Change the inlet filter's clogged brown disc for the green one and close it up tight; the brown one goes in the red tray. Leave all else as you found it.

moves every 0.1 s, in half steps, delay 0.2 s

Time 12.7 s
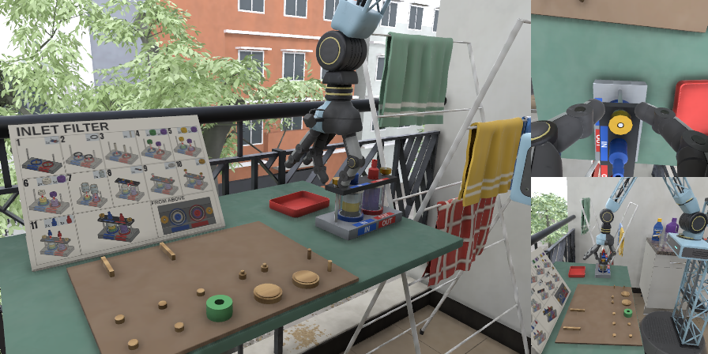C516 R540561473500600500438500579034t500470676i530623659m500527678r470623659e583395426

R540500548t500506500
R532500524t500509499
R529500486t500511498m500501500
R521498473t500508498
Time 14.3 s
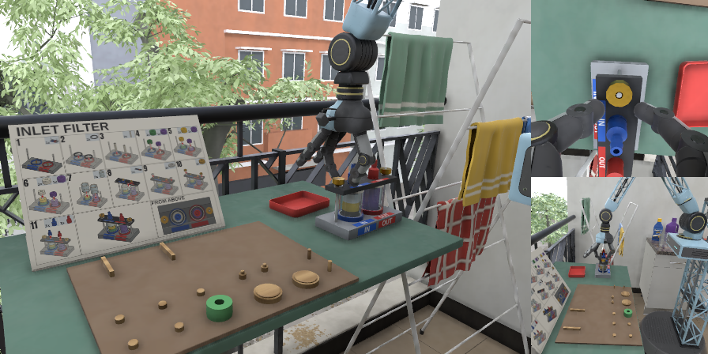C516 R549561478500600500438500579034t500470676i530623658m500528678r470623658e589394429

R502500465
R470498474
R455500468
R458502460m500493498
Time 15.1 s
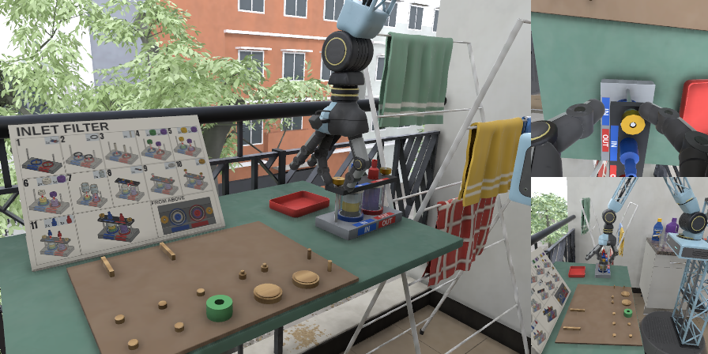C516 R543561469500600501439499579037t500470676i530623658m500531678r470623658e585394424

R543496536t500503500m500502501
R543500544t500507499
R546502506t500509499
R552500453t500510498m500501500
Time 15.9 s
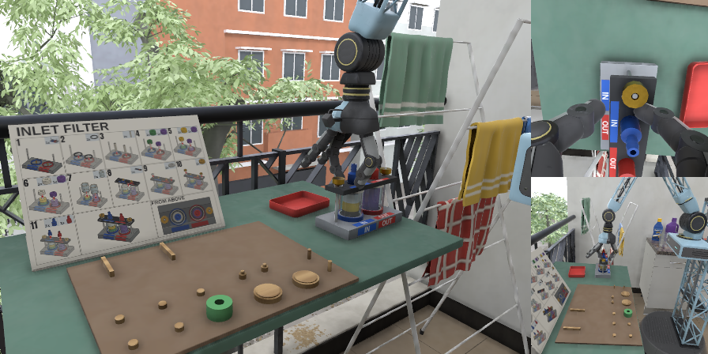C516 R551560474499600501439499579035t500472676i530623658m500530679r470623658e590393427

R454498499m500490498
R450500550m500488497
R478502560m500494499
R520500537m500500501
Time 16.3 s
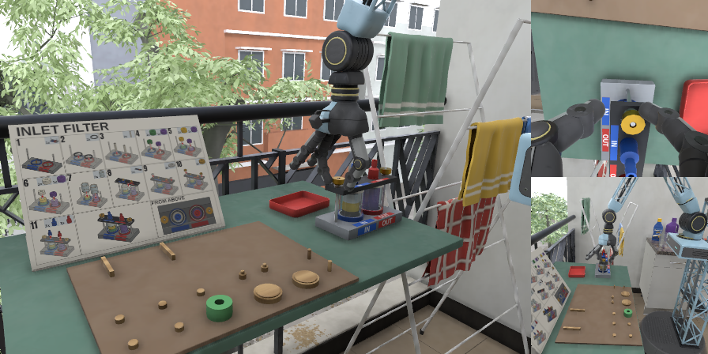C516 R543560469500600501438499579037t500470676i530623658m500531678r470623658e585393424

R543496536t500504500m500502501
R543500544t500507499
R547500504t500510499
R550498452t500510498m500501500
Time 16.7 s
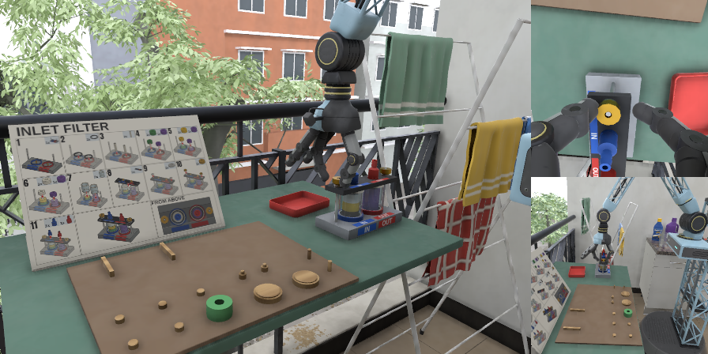C516 R543560478500600500439500579040t500463677i530623658m500526678r470623658e585396429

R521496437t500505499
R478498462t500500499
R455502468t500498500
R458502460m500493498
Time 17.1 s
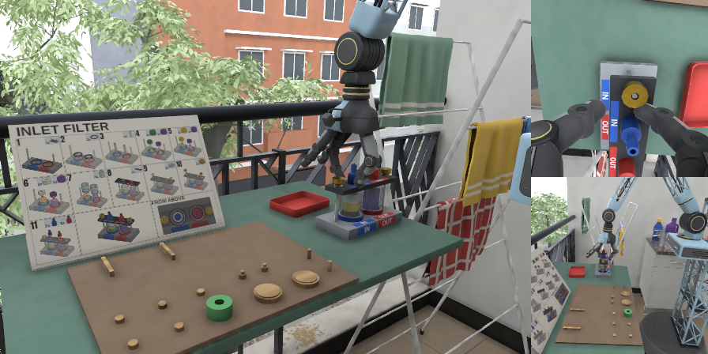C516 R551560474499600501439499579035t500472676i530623658m500530679r470623658e590393427

R454500499m500490498
R450500550m500489498
R478502560m500495499
R521500535m500500501
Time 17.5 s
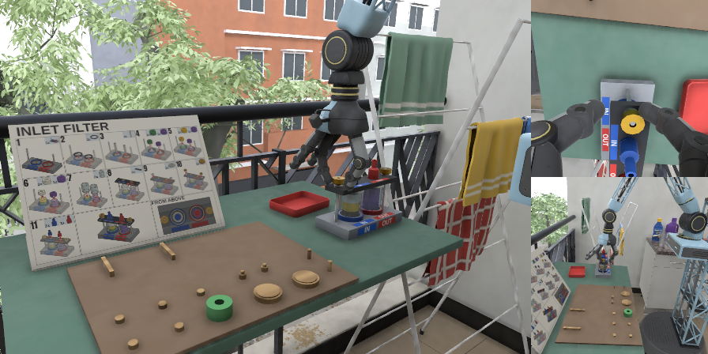C516 R543560469500600501438499579037t500470675i530623658m500530678r470623658e585393424

R543496536
R543500544t500507499m500502500
R546502506t500509499m500501500
R550500452t500510498
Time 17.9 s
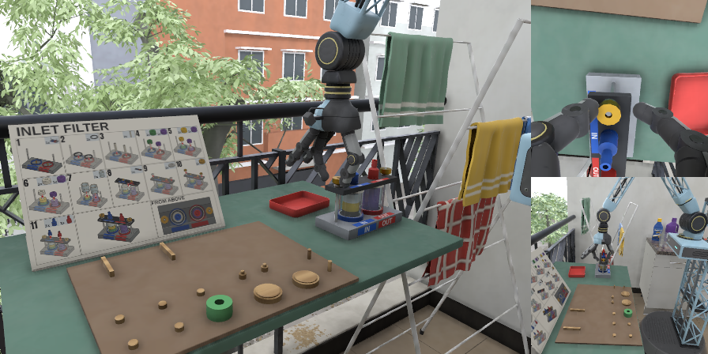C516 R543560478500600500439500579040t500463677i530623658m500527678r470623658e586396429

R521496437t500505499
R479498460t500501500
R455502468t500498500
R461502457m500493498
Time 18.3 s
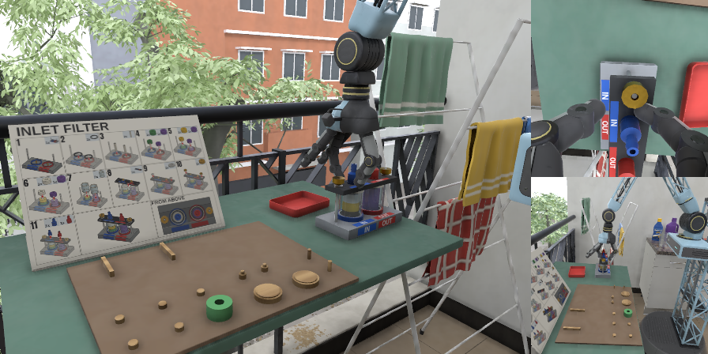C516 R551560474499600501439499579036t500472675i530623658m500530679r470623658e590392427

R468498480m500490497
R472500517m500488497
R477502527m500491498
R490500512m500499500
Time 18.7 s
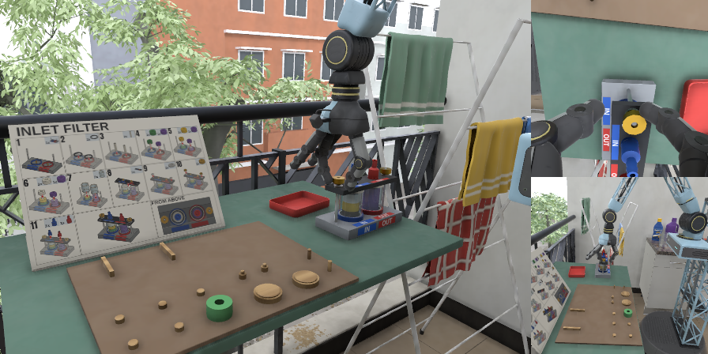C516 R543560468500600501438499579039t500470676i530623658m500532679r470623658e585393423

Rm500502501
Rm500503501
hold
R493500510
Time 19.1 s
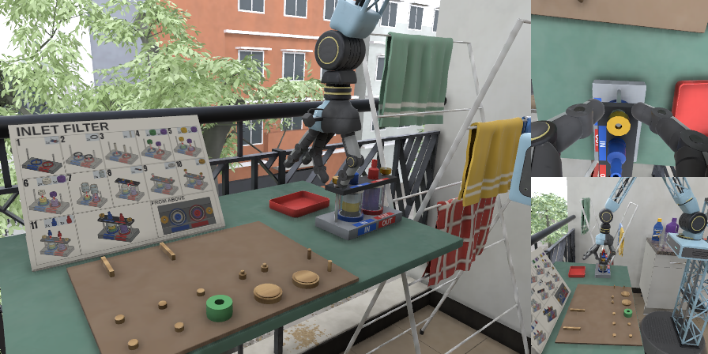C516 R541560471500600500438500579032t500470676i530623658m500525677r470623658e584394425

R479500527m500501500
R487502536
R517502528
R539498529t500502500
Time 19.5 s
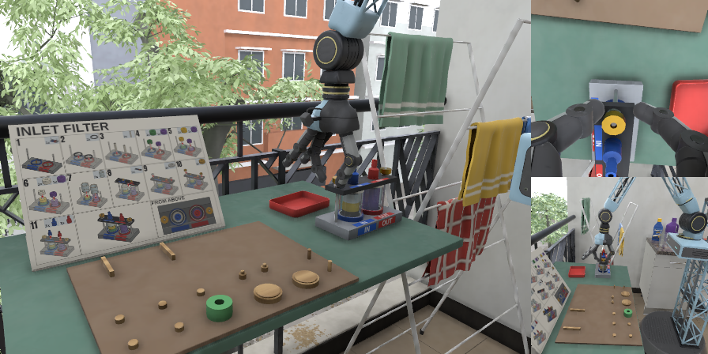C516 R539560474500600500438500579034t500470676i530623658m500527678r470623658e584395426

R545498545t500505499
R545500530t500508499
R553500476t500511498
R539498439t500509499
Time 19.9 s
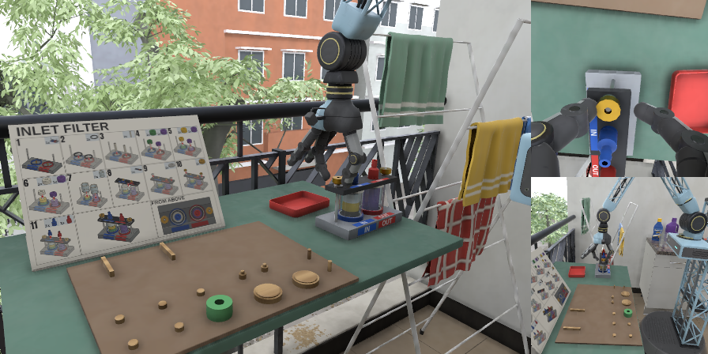C516 R544560479500600500439500579042t500462677i530623658m500528678r470623658e586396429

R499496449t500502500
R463500470t500499500
R456502460m500495499
R458500475m500492499
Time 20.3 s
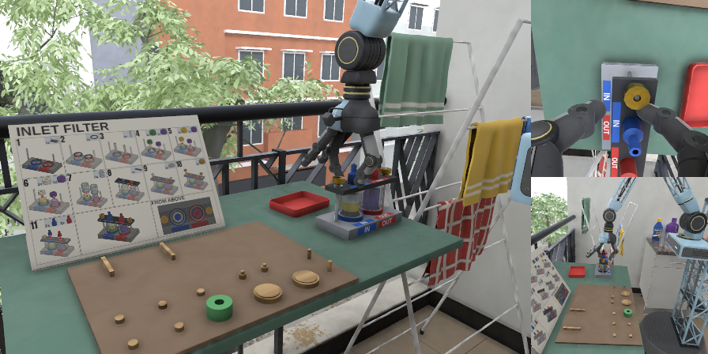C516 R551560474499600501439499579037t500472676i530623658m500533679r470623658e590392426

R448498526m500489498
R461502561m500490498
R501502551m500498499
R536498532m500501500
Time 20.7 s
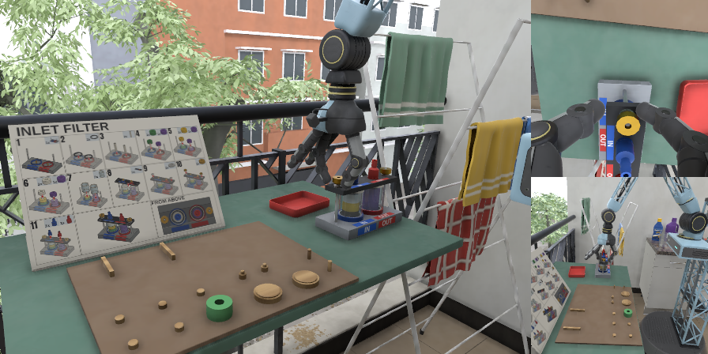C516 R541560471500600501438499579035t500470676i530623658m500528678r470623658e584394425

R545498545m500503501
R545500530t500508499
R553500476t500511498
R539498439
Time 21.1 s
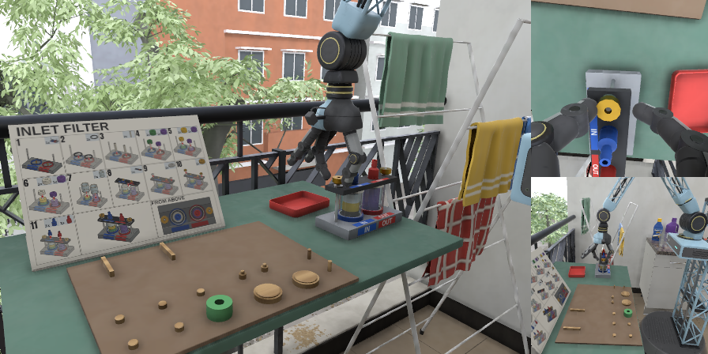C516 R544560479500600500439500579041t500462677i530623658m500526678r470623658e586396429

R499496449t500502500
R464500468t500499500
R458504458m500494499
R461500478m500492498
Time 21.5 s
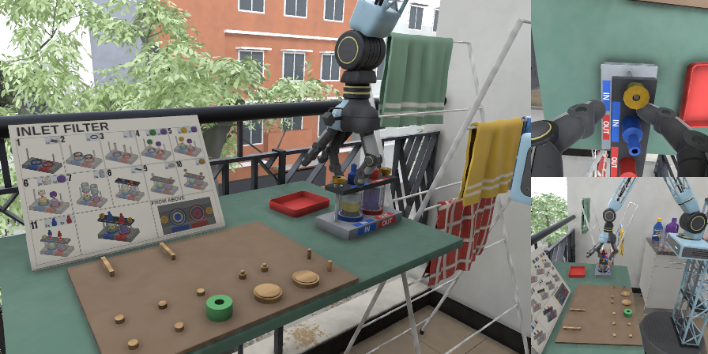C516 R550560474499600501439499579038t500472675i530623658m500533679r470623658e590392426

R450500529m500489497
R461502561m500492498
R500502548m500499500
R535498515500500500500m500502501
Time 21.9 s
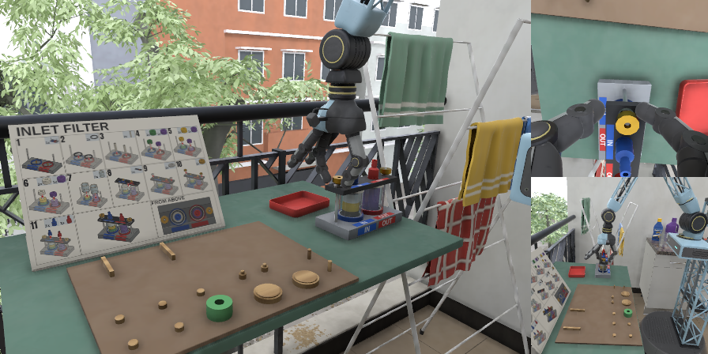C516 R541560471500600501438499579034t500470676i530623658m500528678r470623658e584394425

R542496500
R525500493t500506499
R510498488t500505499
Rt500502500
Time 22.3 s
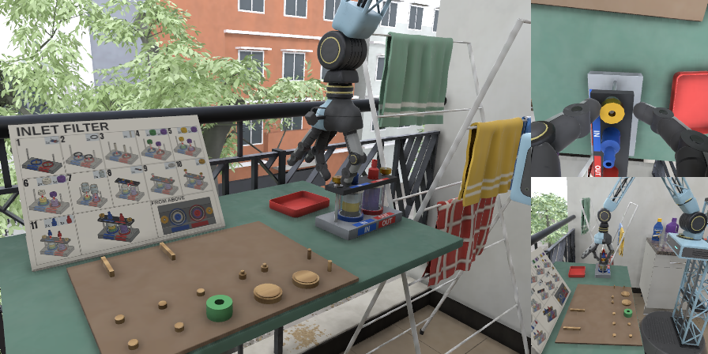C516 R544560476500600500439500579037t500467676i530623658m500527678r470623658e586395428

hold
Rt500499500
Rt500501500i500501499m500498500r500501499
R500500500t500505500m500495500
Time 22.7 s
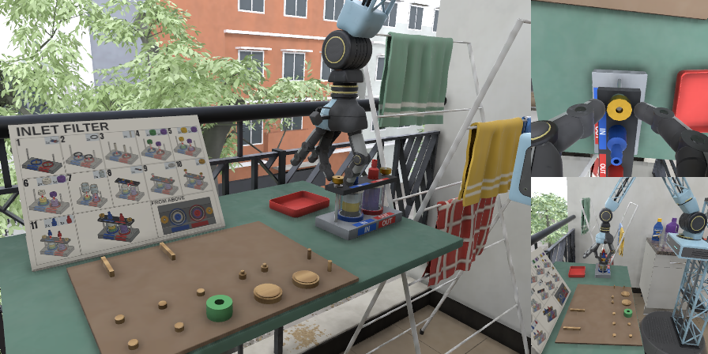C516 R545560475500600500438500579034t500471676i530623658m500528678r470623658e587394427

Rt500505500
Ri500502498m500495500r500502498
Rt500501500m500499500
Rt500504499i500501499m500493498r500501499
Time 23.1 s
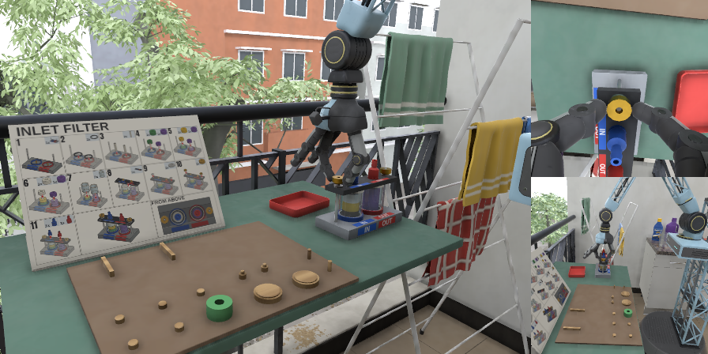C516 R545560475500600500438500579028t500473676i530623659m500524678r470623659e587394427

Rt500508497i500497502m500486495r500497502
Rt500511496i500493506m500483493r500493506
Ri500492507m500484494r500492507
R500496500t500511496i500494505m500483494r500494505
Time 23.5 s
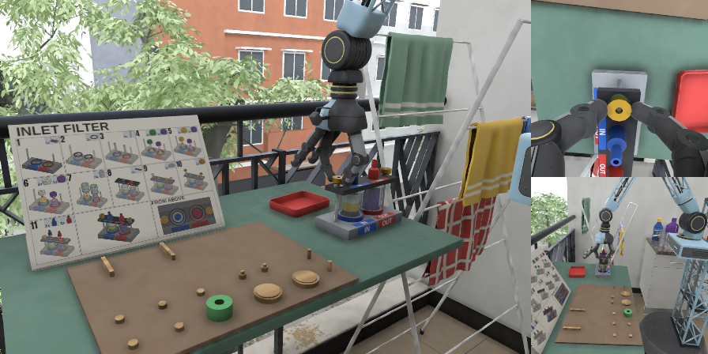C516 R545560475500600500438500579024t500474676i530621661m500522678r470621661e587394427

R500492500i500495504r500495504
Ri500496503r500496503
Rt500511497
hold
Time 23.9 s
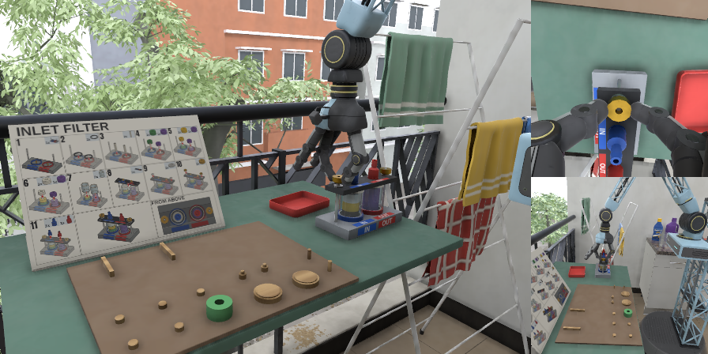C516 R545559475500600500438500579023t500475675i530612668m500521677r470612668e587394427

hold
R501478498
R501456496
R501446484
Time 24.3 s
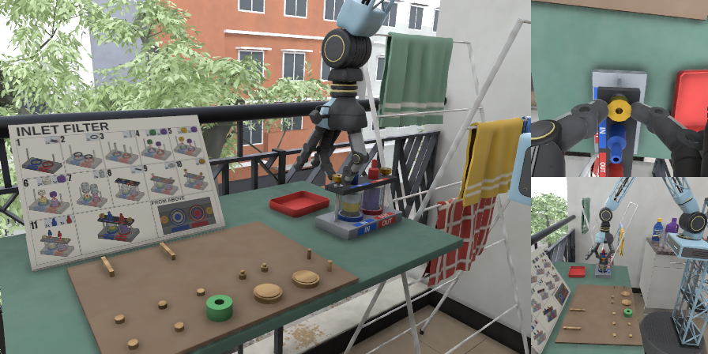C516 R545559475500600500438500579023t500476675i530609670m500522677r470609670e587394426

R503458468
R504482447
R505502428
R506520410
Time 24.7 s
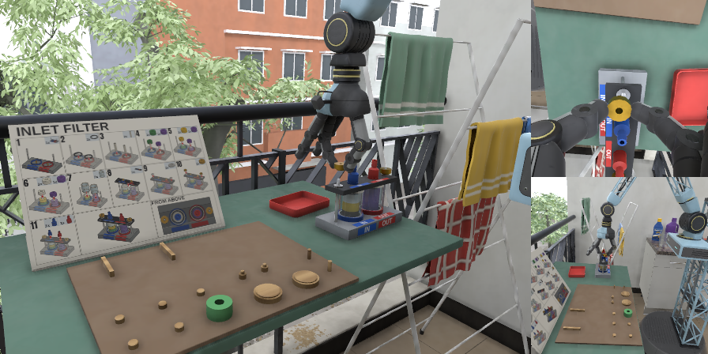C516 R545550472500600500438500579023t500476675i530609670m500522678r470609670e591388420

R506526404
R508528412
R506530431
R504544457
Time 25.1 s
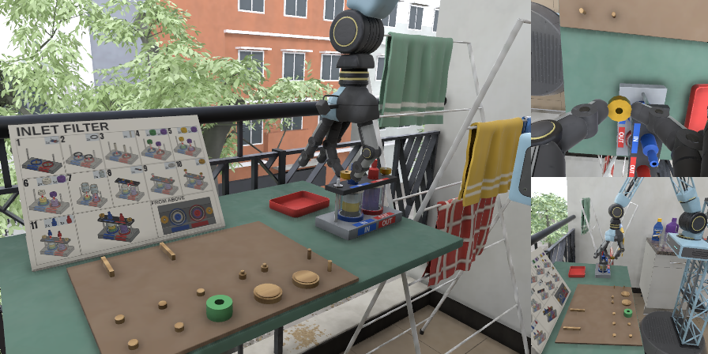C516 R546553455500600500438500579023t500476675i530609670m500522678r470609670e590385413

R503564478
R502588494
R501602498
R500600500
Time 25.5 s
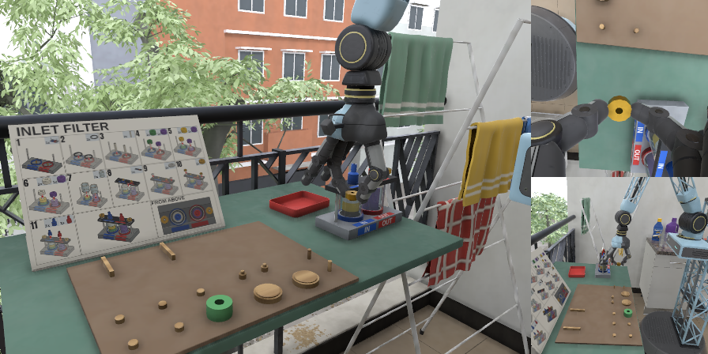C516 R547560445500600500438500579023t500476675i530609670m500522678r470609670e584388413

R500590500
R502568501
R502548501
R500522500
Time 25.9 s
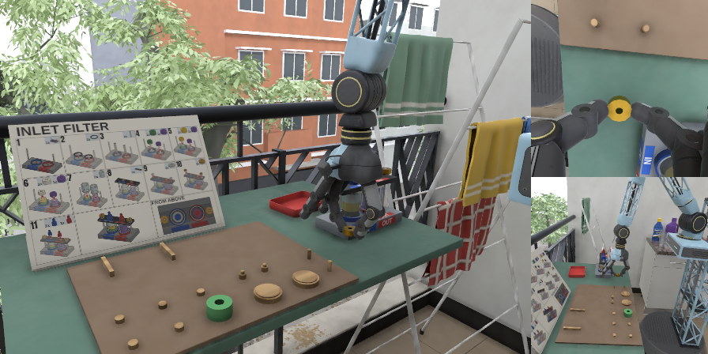C516 R547582445501600500438501579023t500476675i530609670m500522678r470609670e572402424

hold
hold
hold
hold
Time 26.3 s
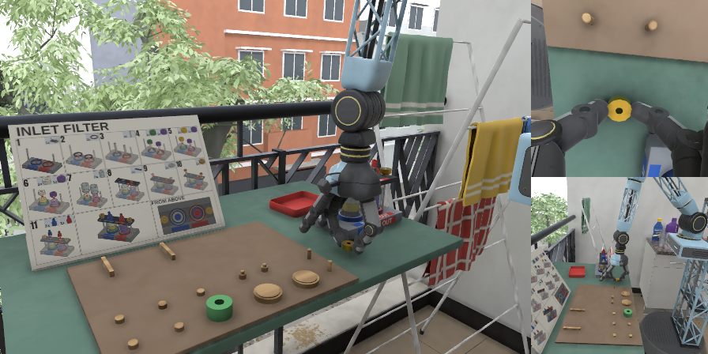C516 R547588445500600500438500579023t500476675i530609670m500522678r470609670e568407427

R500502500
R500506500
R500512500
R498512499
R500510500
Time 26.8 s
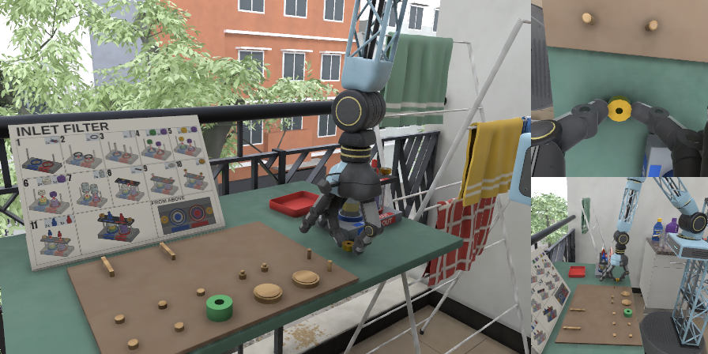C516 R547589445500600500438500579023t500476675i530609670m500522678r470609670e568407427

R500508500
R500508500
R500506500
R500500500
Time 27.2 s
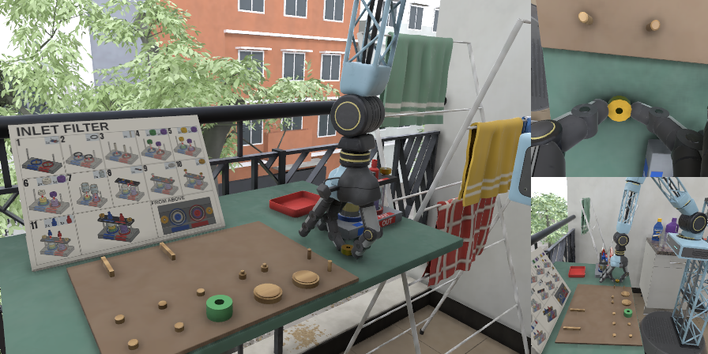C516 R547591445500600500438500579023t500476675i530609670m500522678r470609670e566409428

hold
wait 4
Rt500508497i500499500m500487496r500499500
Rt500503499i500499500m500496499r500499500
Rt500499500i500501500m500501500r500501500
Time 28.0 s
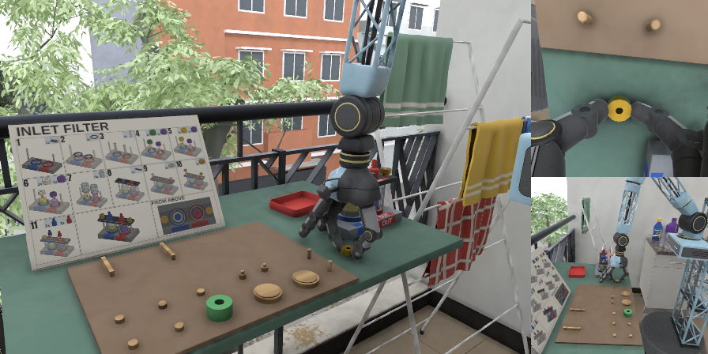C516 R547591445500600500438500579023t500476675i530609670m500522678r470609670e566409428

Ri500500501r500500501
Rt500499500i500498502m500501500r500498502
Rt500499500i500500501m500501500r500500501
Rt500497500i500501500m500503500r500501500
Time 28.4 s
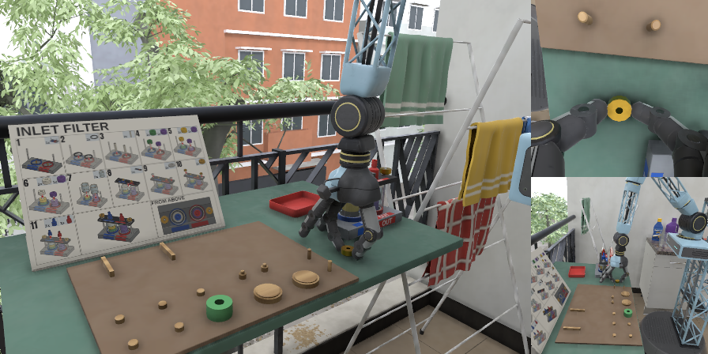C516 R547591445500600500438500579026t500474676i530609670m500523678r470609670e566409428

Rt500492500i500507495m500508500r500507495
Rt500491500i500511492m500510500r500511492
Rt500491500i500513490m500509500r500513490
Rt500496500m500507500
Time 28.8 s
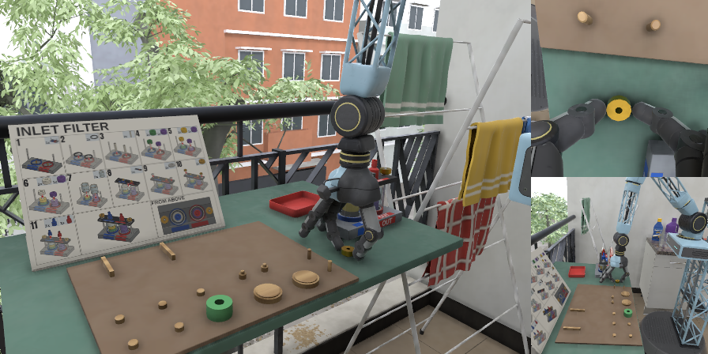C516 R547591445500600500438500579034t500470676i530610669m500527678r470610669e566409428

Rt500500501i500506495r500506495
Rt500502500i500505496r500505496
Rt500501500i500505495r500505495
Rt500505499i500502498m500492499r500502498
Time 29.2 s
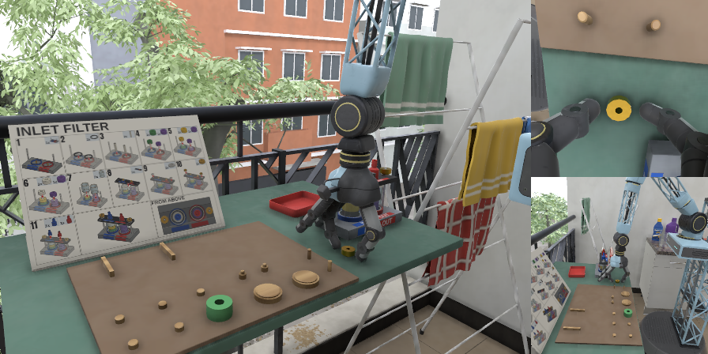C516 R547591445500600500438500579047t500465676i530619662m500534677r470619662e566409428

Rt500509498i500497502m500484497r500497502
R500496500t500511497i500494505m500481496r500494505
R500476500t500498500i500503497m500502501r500503497
R500448500i500506495m500509503r500505495
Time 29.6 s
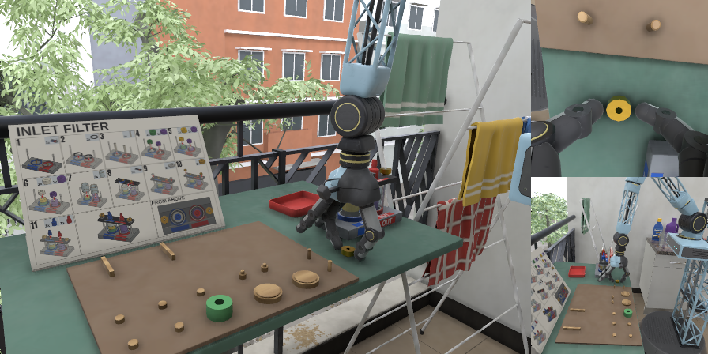C516 R547591445500600500438500579032t500470675i530617663m500526676r470617663e566409428

R500416500t500493502m500511503
R500396500i500506495m500505501
R500390500i500505496
R502394501i500505496r500506495
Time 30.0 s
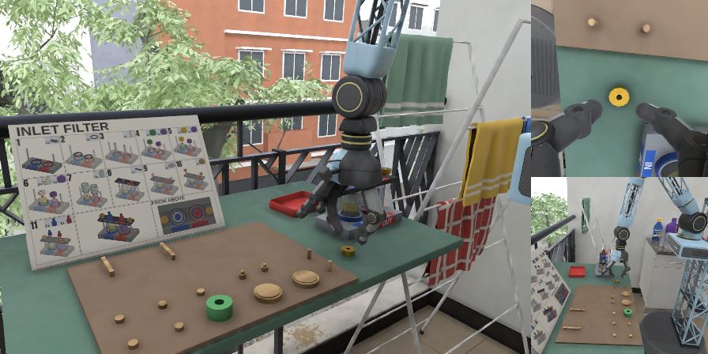C516 R547579445500600500438500579040t500467675i530618663m500531678r470616665e572402424

R505408506i500504496
R508426515498498499500
R520448537498496499500i500503497r500505496
R534462560498494499500i500503497r500505496
